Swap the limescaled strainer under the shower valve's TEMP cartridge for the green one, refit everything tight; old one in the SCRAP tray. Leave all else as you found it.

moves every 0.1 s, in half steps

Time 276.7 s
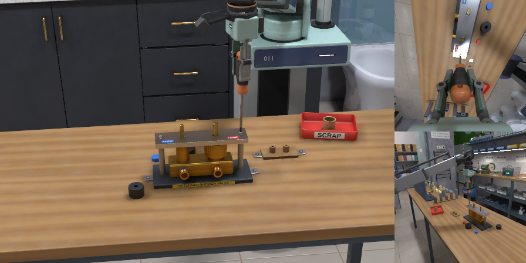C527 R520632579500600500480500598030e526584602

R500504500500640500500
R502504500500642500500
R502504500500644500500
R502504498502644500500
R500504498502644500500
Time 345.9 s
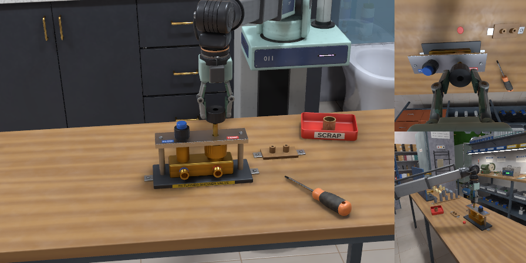C527 R505656577500600500600500507045e513605600

R500504500
hold
hold
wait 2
R498502500
R498506500
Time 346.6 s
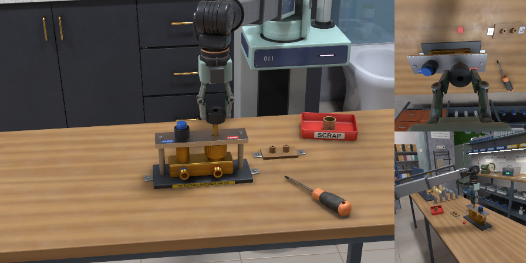C527 R505657577500600500600500507045e513605600

R498514500
R500522500
R500534500
R500544500
R500542500
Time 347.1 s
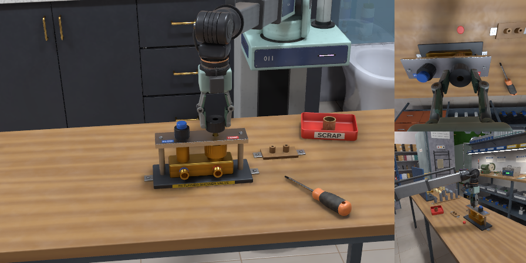C527 R505663577500600500600500507045e513610600

R500532500
R500518500
hold
hold
hold
R500500500500500500517
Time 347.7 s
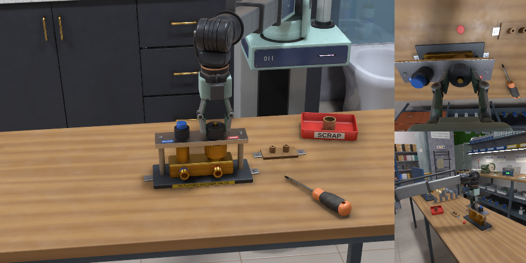C527 R505667577500600500600500507045e513614600

hold
hold
hold
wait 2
R500474500
R498452502
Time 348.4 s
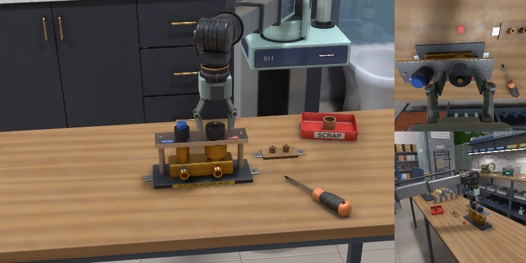C527 R505666577500600500600500507062e513613600

R500444514
R499460533500500500478
R499488561
R499514583
R500544587
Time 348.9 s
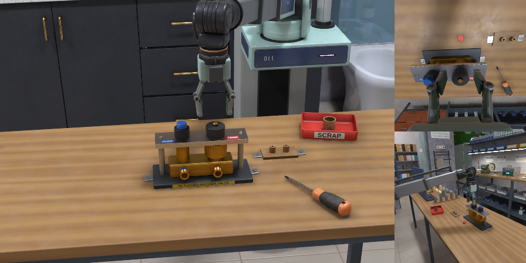C527 R505659586500600500600500507049e513607609

R500566577
R499578557
R498582539
R498584525
R501582516
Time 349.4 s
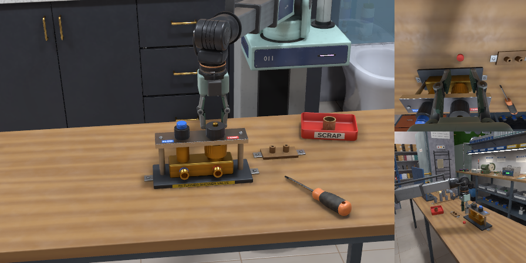C527 R505673598500600500600500507040e514622621

R500576510
R501564504
R500542502
hold
hold
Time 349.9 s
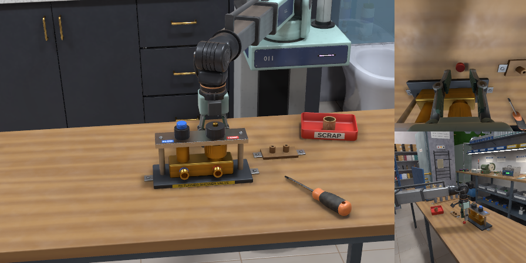C527 R505687599500600500600500507040e514633623

hold
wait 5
R500516500
R500534500
R500544500
R500540500
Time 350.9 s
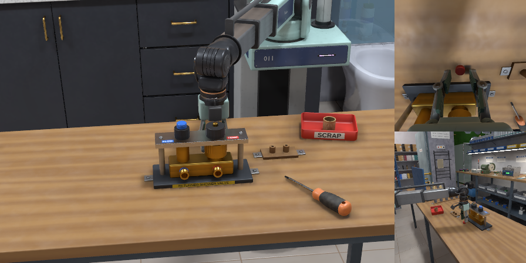C527 R505692599500600500600500507040e514637623

R500526500
hold
hold
R500500500500500500475
hold
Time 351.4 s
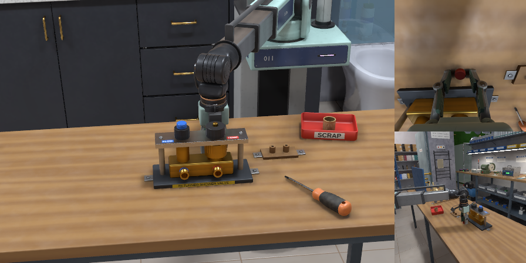C527 R505695599500600500600500507040e514639623

hold
hold
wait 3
R500500500500500500490
hold
hold
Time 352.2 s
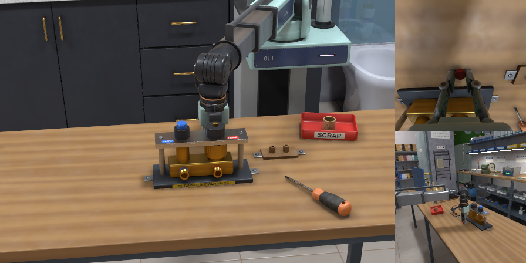C527 R505695599500600500600500507023e514639623

hold
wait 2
R500474500
R500442498
R499406494
R500386488
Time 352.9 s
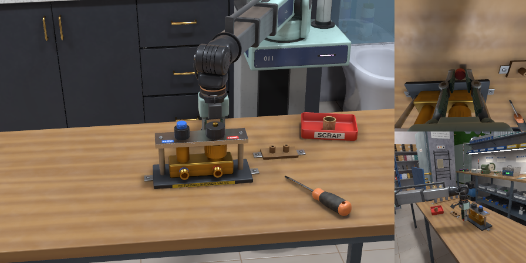C527 R505689599500600500600500507023e514632622

R500374476
R500374464
R501384443
R502402425
R502430413
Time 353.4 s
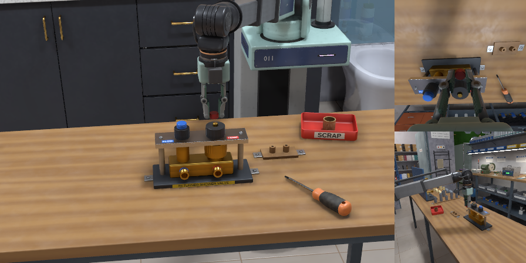C527 R505661590500600500600500507023e513609613

R502460413
R502490435
R500508460
R499512484
hold
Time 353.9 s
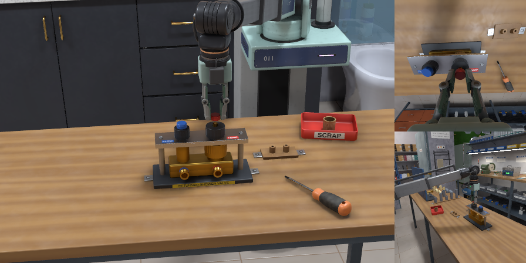C527 R505657577500600500600500507023e513606600

hold
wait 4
R498502500
R498506500
R498512500
R500516500
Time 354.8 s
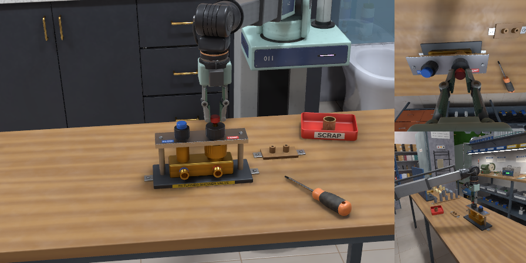C527 R505658577500600500600500507023e513607600

R500516500
R500516500
R500518498
R500518498
R500522498
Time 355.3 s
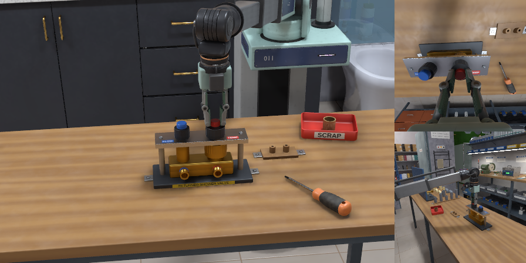C527 R505661577500600500600500507023e513609600

R500526498
R500528498
R500524498
R500514498
R498502498
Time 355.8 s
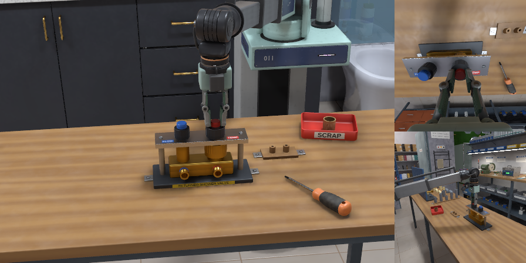C527 R505661577500600500600500507023e513609600

R498498498
R500496500
R500496500
hold
hold
R500496500500500500517
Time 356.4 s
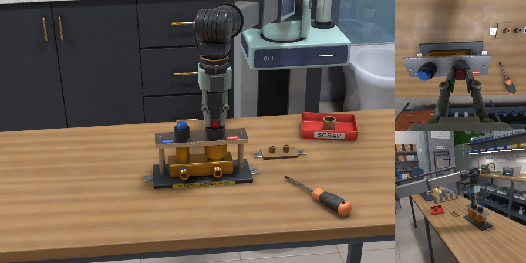C527 R505661577500600500600500507023e513609600

hold
hold
R500500500
hold
hold
R500474502
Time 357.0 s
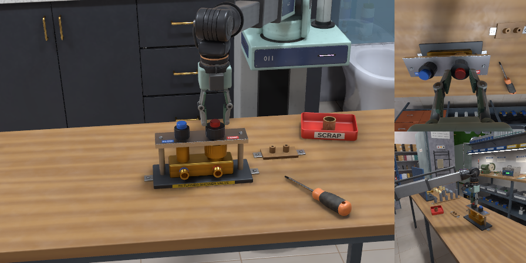C527 R505661577500600500600500507040e513609600

R499446506
R497416523
R497404543500500500540
R496402565
R496410580
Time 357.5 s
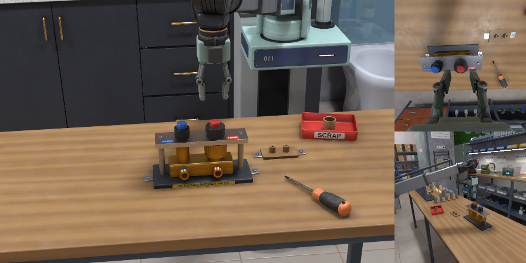C527 R505646581500600500600500507041e513594606

R495428574
R497448555
R499472531
R498488514
hold
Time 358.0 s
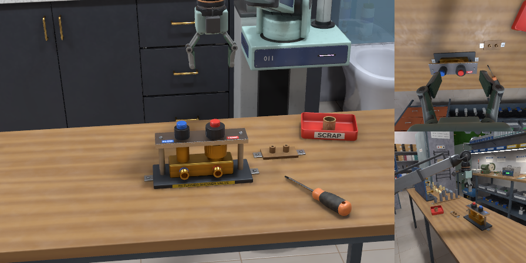C527 R504633594500600500600500507080e512585616

hold
hold
hold
hold
hold
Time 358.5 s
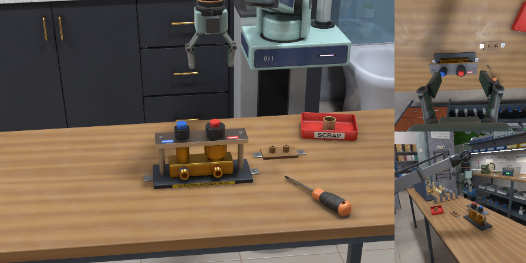C527 R504633594500600500600500507080e512585616

hold
hold
hold
hold
hold
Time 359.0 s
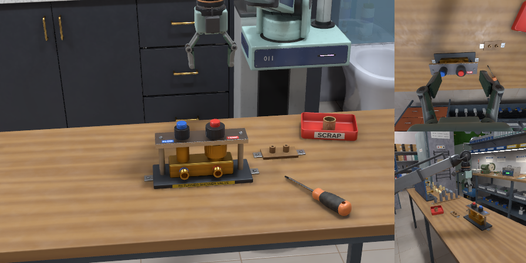C527 R504633594500600500600500507080e512585616

done
